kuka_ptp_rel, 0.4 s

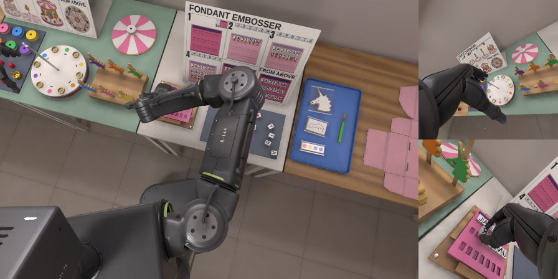R joints 88 31 -118 113 40 -81 120, 491 -118 60, 0 -1 -100, 91 -40 1, 7, tips 13 26 104, 13 53 105, 6 38 53, -9 35 47, -18 35 43. L joints 132 55 -114 116 83 -70 62, 511 206 350, 0 0 -100, -100 0 0, 81, tips 13 10 103, 18 -89 104, 3 -90 105, -11 -90 102, -24 -88 86. Torso joints 783. Base. Camera 140 -239 909, 20 -2 -98, -17 -99 -1

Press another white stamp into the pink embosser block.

R: PTP_REL {A1 2.20, A2 -0.96, A3 -2.32, A4 0.06, A5 1.53, A6 1.27, A7 1.68}
R: GRIP(0.0)
L: PTP_REL {A1 0.29, A2 -0.08, A3 0.21, A4 -0.32, A5 0.50, A6 -0.27, A7 -0.37}
SET_torso({t1 -3.5})
